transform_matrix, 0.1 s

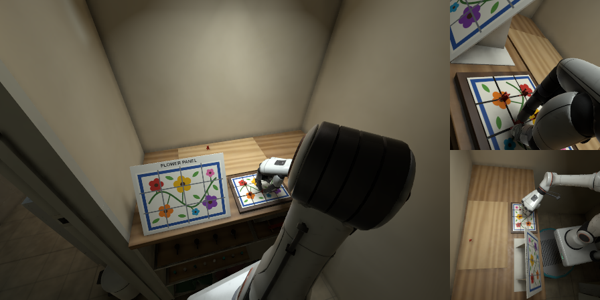R 406 -230 907, 10 9 -99, 82 55 14, 0, tips 22 54 177, 23 80 178, 9 64 89, -15 61 80, -31 59 72. Base. Camera 20 122 1517, 72 -30 -62, -39 -92 0
matrix: -0.556 0.825 0.101 0.406 0.831 0.549 0.093 -0.230 0.021 0.136 -0.990 0.907; gripper: 0.000; thumb: 0.022 0.054 0.177; index: 0.023 0.080 0.178; middle: 0.009 0.064 0.089; ring: -0.015 0.061 0.080; little: -0.031 0.059 0.072
base: 0.000 0.000 0.000

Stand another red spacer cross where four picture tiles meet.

matrix: -0.556 0.829 0.059 0.407 0.831 0.554 0.050 -0.229 0.009 0.077 -0.997 0.906; thumb: 0.023 0.066 0.173; index: 0.025 0.069 0.174; ring: -0.015 0.062 0.079; little: -0.030 0.059 0.073
